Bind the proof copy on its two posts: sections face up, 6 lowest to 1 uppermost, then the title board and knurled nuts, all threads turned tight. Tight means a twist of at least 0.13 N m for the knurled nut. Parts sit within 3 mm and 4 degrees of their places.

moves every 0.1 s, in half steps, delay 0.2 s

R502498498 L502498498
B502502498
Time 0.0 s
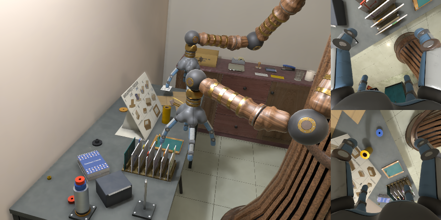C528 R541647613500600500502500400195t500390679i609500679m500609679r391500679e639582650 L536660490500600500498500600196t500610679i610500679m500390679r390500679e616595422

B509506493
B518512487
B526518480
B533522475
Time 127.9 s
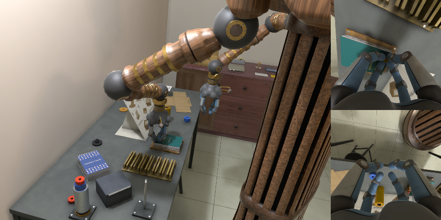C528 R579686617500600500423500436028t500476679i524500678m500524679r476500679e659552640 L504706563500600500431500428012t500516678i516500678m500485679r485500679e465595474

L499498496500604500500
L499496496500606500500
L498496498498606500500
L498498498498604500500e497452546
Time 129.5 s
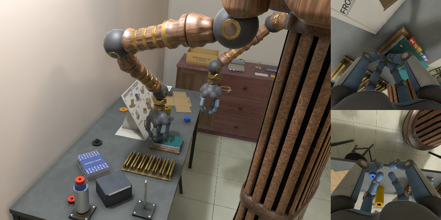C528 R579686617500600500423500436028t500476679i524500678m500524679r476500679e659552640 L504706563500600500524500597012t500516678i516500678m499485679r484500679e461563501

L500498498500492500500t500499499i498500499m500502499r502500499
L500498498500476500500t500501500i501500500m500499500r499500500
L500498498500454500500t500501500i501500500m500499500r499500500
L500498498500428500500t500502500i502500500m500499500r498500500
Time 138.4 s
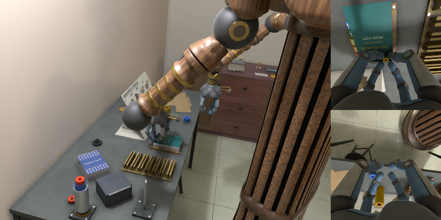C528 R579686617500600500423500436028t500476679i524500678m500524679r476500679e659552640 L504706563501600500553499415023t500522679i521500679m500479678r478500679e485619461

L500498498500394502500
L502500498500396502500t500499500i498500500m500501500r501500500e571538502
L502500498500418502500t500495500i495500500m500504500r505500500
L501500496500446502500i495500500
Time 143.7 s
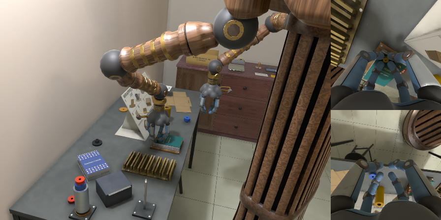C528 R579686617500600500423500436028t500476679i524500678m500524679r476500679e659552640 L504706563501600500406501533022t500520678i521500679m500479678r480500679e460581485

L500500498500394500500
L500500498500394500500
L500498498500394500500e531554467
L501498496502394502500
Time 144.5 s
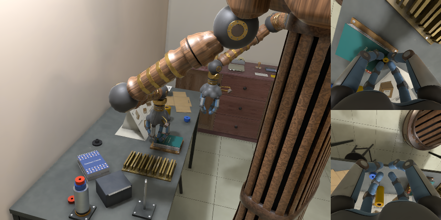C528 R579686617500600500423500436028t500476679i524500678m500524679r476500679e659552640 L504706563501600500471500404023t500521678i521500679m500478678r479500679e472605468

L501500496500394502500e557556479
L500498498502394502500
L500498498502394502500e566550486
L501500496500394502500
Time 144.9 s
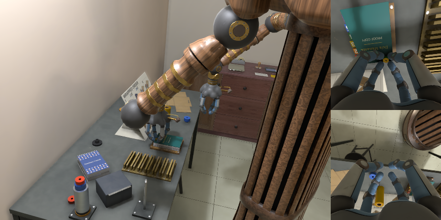C528 R579686617500600500423500436028t500476679i524500678m500524679r476500679e659552640 L504706563501600500549499413023t500521678i521500679m500478678r479500679e484618462

L500500498500394502500e572544496
L502500498500394502500
L501500496500412502500t500496500i495500500m500504500r505500500e559530501
L501500496502440502500
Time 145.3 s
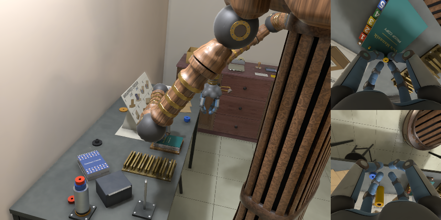C528 R579686617500600500423500436028t500476679i524500678m500524679r476500679e659552640 L504706563501600500597499476023t500521678i521500679m500478678r479500679e499629459

L500500498502468502500t500496500i495500500m500504500r505500500
L500500498t500496500i499500500m500505500r505500500
L500502498500516500500t500496500m500505500r501500499
L500502498500538500500t500499499i496500498m500502499r503500498e467484504
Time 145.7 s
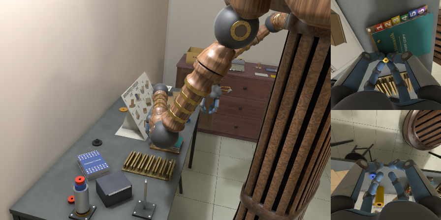C528 R579686617500600500423500436028t500476679i524500678m500524679r476500679e659552640 L504706563500600500597500524016t500517679i517500679m500482679r483500679e510634458

L500502498500564500500t500496497i491500496m500506496r508500496
L498502498500588500500t500493495i487500493m501510493r512500493e431466507
L499500496500602500500m501511493r513500493
L500500498500608498500e424450514
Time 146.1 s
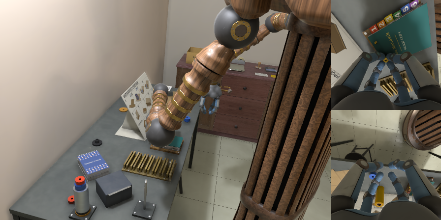C528 R579686617500600500423500436028t500476679i524500678m500524679r476500679e659552640 L504706563500600500600500499014t500516679i516500679m500483679r483500679e504631459

L500500498500608498500m500510495
L499500496500608498500e428442523
L500500498500608498500
L500500498498608498500
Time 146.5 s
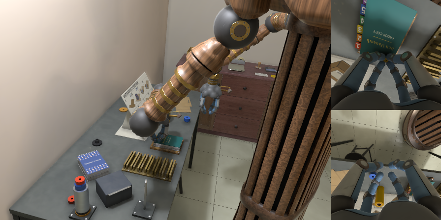C528 R579686617500600500423500436028t500476679i524500678m500524679r476500679e659552640 L504706563499600500571501429012t500516678i515500678m500484678r484500679e489622460

L500500498500606500500e444440536
L498500498500606500500
L498500498500606498500
L500500498500606498500
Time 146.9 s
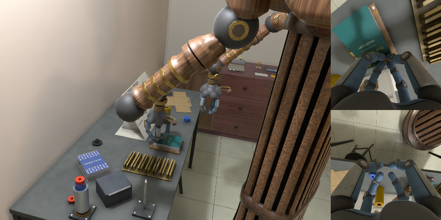C528 R579686617500600500423500436028t500476679i524500678m500524679r476500679e659552640 L504706563500600500498500400012t500516678i515500678m500484678r484500679e475609466

L500500498500606500500e465440544
L501500496500606500500
L501500496498606500500
L500500498498606500500
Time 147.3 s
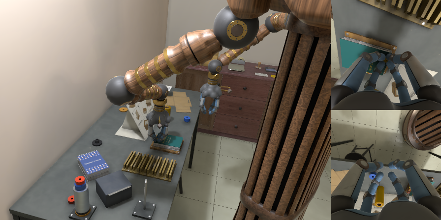C528 R579686617500600500423500436028t500476679i524500678m500524679r476500679e659552640 L504706563500600501427500432012t500516678i515500678m500484678r484500679e466597473

L500500498500604498500e483446546
L499500496500604498500i488501494r511499494
L499500496500606500500
L500500498500606500500
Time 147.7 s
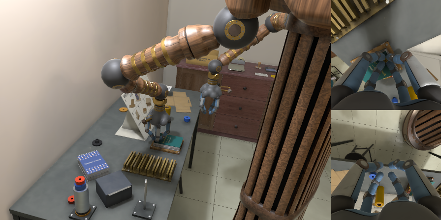C528 R579686617500600500423500436028t500476679i524500678m500524679r476500679e659552640 L504707563500600500400500505012t500516678i516500678m500484678r485500678e461584482

L500500498500604500500e499454545
L499500496500604500500
L499500496500606500500
L500500498500606500500
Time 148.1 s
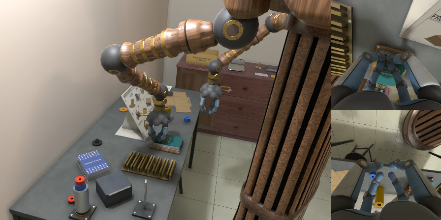C528 R579686617500600500423500436028t500476679i524500678m500524679r476500679e659552640 L504706563500600500433500575012t500516678i516500679m500484678r484500678e460574491

L500498498500592500500e508464540
L499498496500572500500
L499500496500544500500
L500498498500518500500
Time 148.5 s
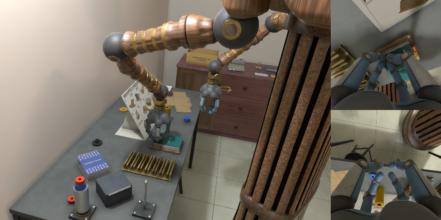C528 R579686617500600500423500436028t500476679i524500678m500524679r476500679e659552640 L504706563500600500503500600012t500516678i516500679m500484678r484500678e461565500

hold
L499500496
hold
hold
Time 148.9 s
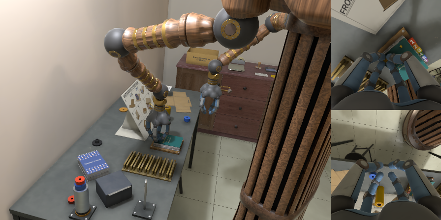C528 R579686617500600500423500436028t500476679i524500678m500524679r476500679e659552640 L504706563500600500523500597012t500516678i516500679m500484678r484500678e461563502

L500498498500498500500t500495498i492500496m500507497r508499496
L500498498500492500500t500499499i498500499m500502499r502500499
L500498498500476500500t500501500i501500500m500499500r499500500
L501498496500456500500t500502500i501500500r499501500e496536471
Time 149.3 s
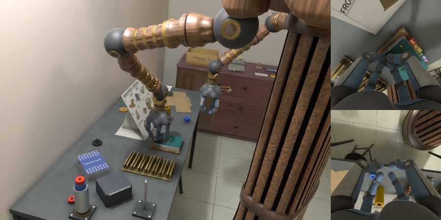C528 R579686617500600500423500436028t500476679i524500678m500524679r476500679e659552640 L504706563500600500523500597012t500516678i516501679m500484678r484500679e461563502

L501500496500436500500t500502500i502500500m499498500r498501500e495556452
L501500496500420500500t500502500i502499500m499498500r498501500
L500498498500410500500t500502500i502499500r497501500
L500500498502406500500
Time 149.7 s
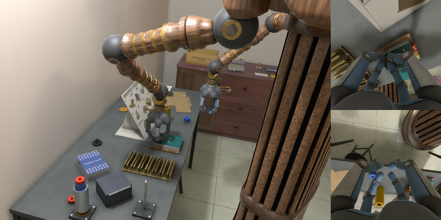C528 R579686617500600500423500436028t500476679i524500678m500524679r476500679e659552640 L504706563500600499491501600016t500518678i518501679m501483678r482500679e460569495

L500500498502404500500i502500500m500499500
L500500498500402500500t500501500m500498500r499500500e509544467
L500500498500402500500
L500498498500404502500
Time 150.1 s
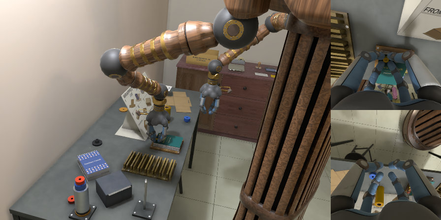C528 R579686617500600500423500436028t500476679i524500678m500524679r476500679e659552640 L504706563501600500429501570020t500520678i519501679m500481679r480500679e460580486

L501498496500404502500i501499500
L501500496500402500500e521548467
L501500496502402500500
L500500498502404502500
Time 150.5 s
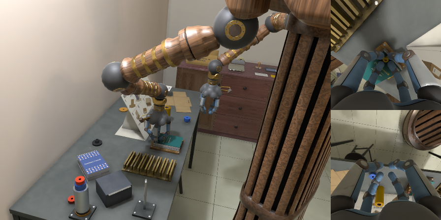C528 R579686617500600500423500436028t500476679i524500678m500524679r476500679e659552640 L504706563501600499400501504022t500521678i521500679m500479679r479500679e463590478

L502500498500404500500
L500500498500404500500t500499500i498500500m500501500r502500500e534550474
L500500498500422500500t500496501i495500500m500504500r505500500
L500500498500448502500i495500500
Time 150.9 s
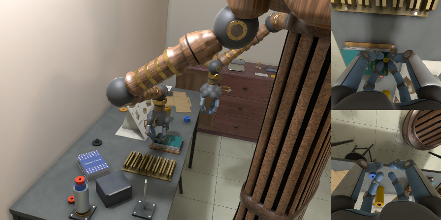C528 R579686617500600500423500436028t500476679i524500678m500524679r476500679e659552640 L504706563501600500423501436022t500521678i521500679m500479679r479500679e469601470

L500500498500476502500t500495500i494500500m500505500r505500500
L500502498502496500500t500500499i499500500m500505500r501500500
L500504498502518500500t500498499i497500499m500502499r503500499
L500504498500540500500t500492496i490499494m500508495r510500494
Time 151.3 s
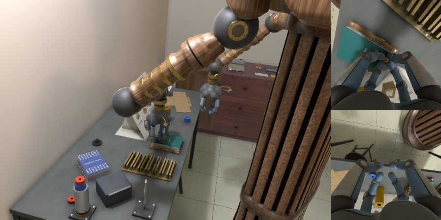C528 R579686617500600500423500436028t500476679i524500678m500524679r476500679e659552640 L504706563500600500456500410016t500517680i517500680m500482679r482500680e474607467

L499502496500564500500t500487494i484500491m501514491r517500490
L498502498500584500500t500486493i481501489m501517490r521499488e467450534
L500502498500592500500t500488493m501517490
L500502498500594500500i482504490m503517490r521494488
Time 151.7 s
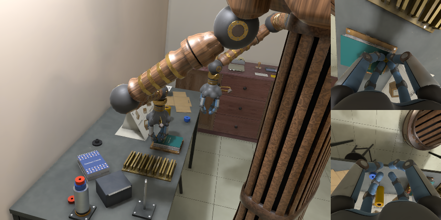C528 R579686617500600500423500436028t500476679i524500678m500524679r476500679e659552640 L504706563500600500434500425012t500515679i516499679m499484678r483502679e471604469

L500502498500594498500i483506490r520490488
L502500498500594498500t500490494i483507490m505517490r520486488
L502500498500584500500r520481488e484454540
L502500498500568500500i485509491m507518490r519479488
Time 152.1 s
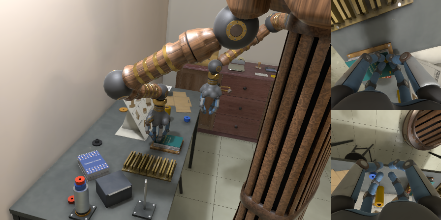C528 R579686617500600500423500436028t500476679i524500678m500524679r476500679e659552640 L504707563500600500402500482011t500514678i514497678m497484678r484510679e465593476

L502502498500554498500t500489494m507518490r514492492
L503506496500546498500t500489493i484508490
L503506496500554500500r512493493
L503504496500566500500t500489494m507517490
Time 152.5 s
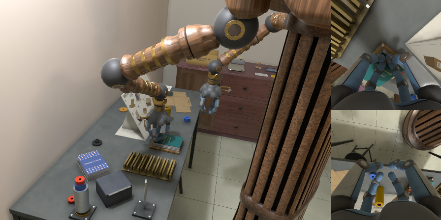C528 R579686617500600500423500436028t500476679i524500678m500524679r476500679e659552640 L504707563500600500405500532010t500513678i514497678m497484678r488508676e462585481

L503504496498572500500
L502504498498574500500e499466538
L503504496500574498500t500488493i484508490m509516490r511491494
L503504496500576498500
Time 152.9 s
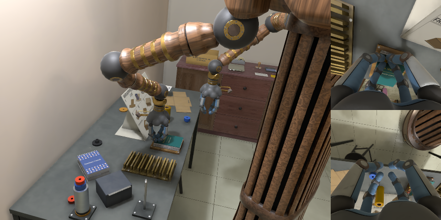C528 R579686617500600500423500436028t500476679i524500678m500524679r476500679e659552640 L504707563500600500428500570010t500514678i514498678m497484678r488510676e461580486

L503504496500576500500
L503504496500574500500i484510491m511516491r510490495e505470536
L503504494500574500500
L501504494498574500500
